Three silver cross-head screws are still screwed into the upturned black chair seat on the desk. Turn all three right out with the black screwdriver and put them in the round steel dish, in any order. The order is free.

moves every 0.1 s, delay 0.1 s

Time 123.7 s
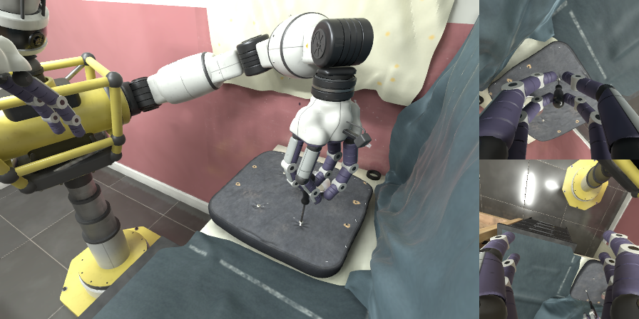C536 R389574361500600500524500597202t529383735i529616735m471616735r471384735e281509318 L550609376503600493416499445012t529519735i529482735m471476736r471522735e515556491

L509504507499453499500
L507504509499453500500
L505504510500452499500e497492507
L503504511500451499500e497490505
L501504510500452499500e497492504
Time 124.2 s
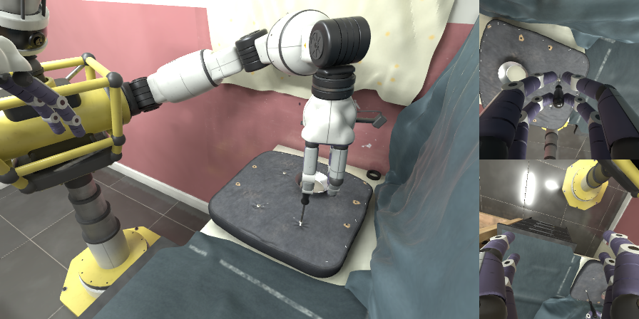C536 R389574361500600500524500597202t529383735i529616735m471616735r471384735e281509318 L553609381508600498490499400012t529519735i529482735m471476736r471522735e514553493

L500504511500452499500e497493503
L497504511500452500500e498494500
L496504510500452500500e498494501
L495503508501452499500e496493499
L493503507501453499500e496493497
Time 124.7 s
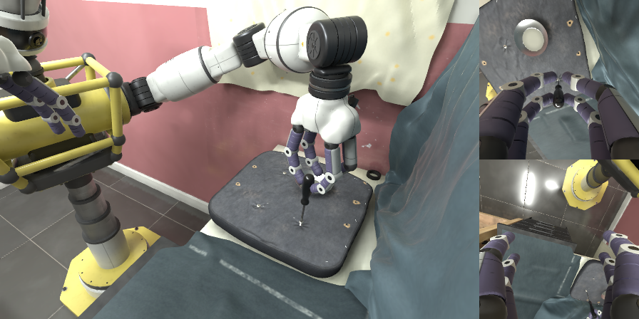C536 R389574361500600500524500597202t529383735i529616735m471616735r471384735e281509318 L552609386507600503565498424012t529519735i529482735m471476735r471522735e513550494

L491504505501453500500e496493497
L491504505501453500500
L491503503501452500500
L491504500501452500500
L490504498501452500500
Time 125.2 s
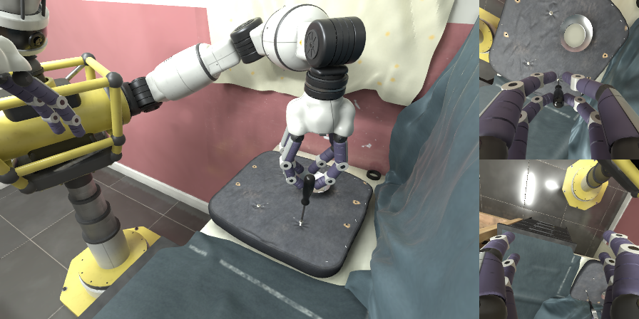C536 R389574361500600500524500597202t529383735i529616735m471616735r471384735e281509318 L546609388502600508600498503012t529519735i529482735m471476735r471522735e511546493

L490503496501451500500e495493495
L491504495501452501500e494492495
L493504494501452501500
L495503492501451501500
L495504491500451501500
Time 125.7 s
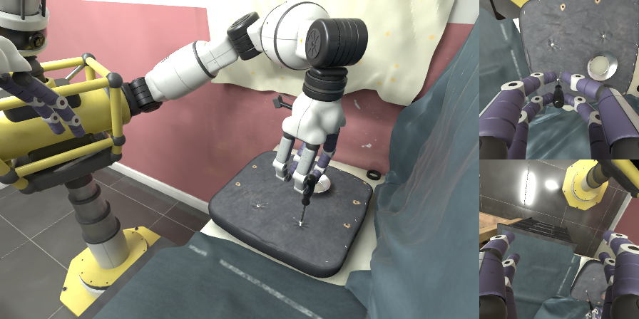C536 R389574361500600500524500597202t529383735i529616735m471616735r471384735e281509318 L541609385494600505552498585012t529519735i529482735m471476735r471522735e508542491

L496504492500458501500
L499504494501469500500
L500504496501482501500
L500504499500494501500
L501504501
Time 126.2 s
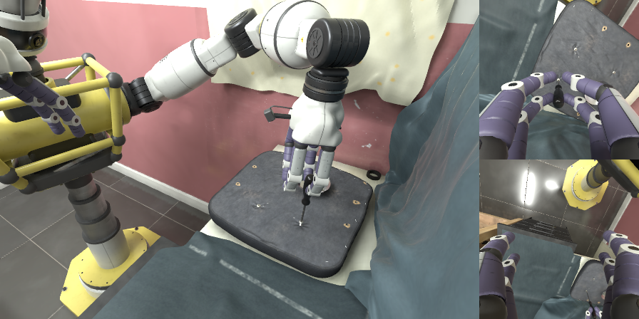C536 R389574361500600500524500597202t529383735i529616735m471616735r471384735e281509318 L539609381493600502507498600012t529519735i529482735m471476736r471522735e507540490

hold
hold
L501501503501512501500
L502499506501525501500e500501499
L504499508500536500500
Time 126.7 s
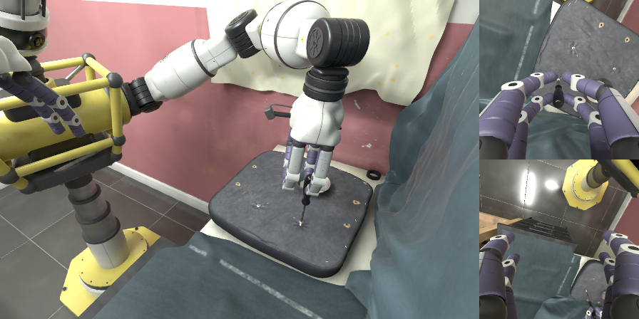C536 R390574361500600500524500597202t529383735i529616735m471616735r471384735e281509318 L540609383493600504526498597012t529519735i529482735m471476736r471522735e507540490

L505499510500544500500
L506500509501547500500
L507500507501547500500
L508500506501546500500
L510500505500546499500e503504502
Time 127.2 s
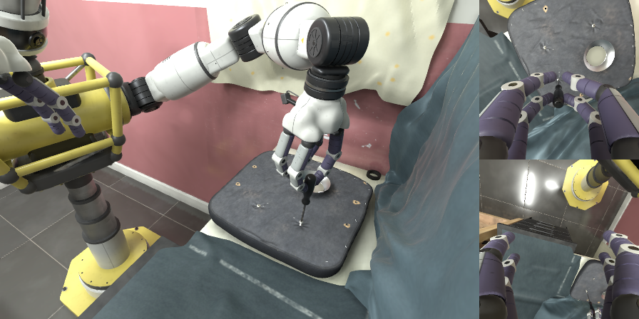C536 R389574361500600500524500597202t529383735i529616735m471616735r471384735e281509318 L543609388498600508591499542012t529519735i529482735m471476736r471522735e510545492

L511500503500546499500e502503502
L510500500501546499500e502504501
L510500498501547499500e503505500
L510500497500546499500e503505502
L509501496500547499500e503506503
